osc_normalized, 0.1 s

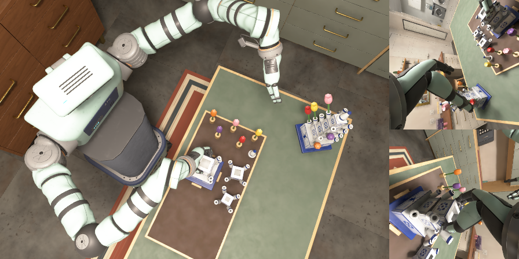R 531 31 151, 45 4 -89, -12 99 -2, 45, tips 12 9 104, 18 67 105, 4 67 105. L 604 322 314, 38 22 -90, -50 86 0, 81, tips 13 10 103, 18 -89 104, 3 -90 105. Base. Camera 590 -129 1102, -15 25 -96, 86 52 0

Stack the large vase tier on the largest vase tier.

[0.000, 0.000, 0.000, 0.000, 0.000, 0.000, -0.15, 0.001, -0.018, 0.000, 0.001, 0.016, 0.000, 0.000, 0.009, 0.000, 0.000, 0.000, 0.000, 0.000, 0.000, 0.000, -1.00, 0.000, 0.000, 0.000, 0.000, 0.000, 0.000, 0.000, 0.000, 0.000, 0.000, 0.000, 0.000]
